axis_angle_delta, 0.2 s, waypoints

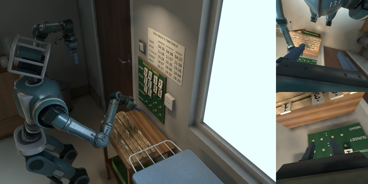R 608 -173 895, 71 -2 -70, 3 100 0, 48. L 285 46 1265, 0 0 -100, 0 100 0, 110. Camera -59 -1370 1930, 41 73 -55, 86 -50 -2

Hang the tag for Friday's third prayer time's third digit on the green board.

right position: -4.0 -2.3 -2.7; rotation: 0.18 0.33 0.93 0.4
left position: 0.0 0.0 0.0; rotation: 0.68 -0.73 0.03 0.1
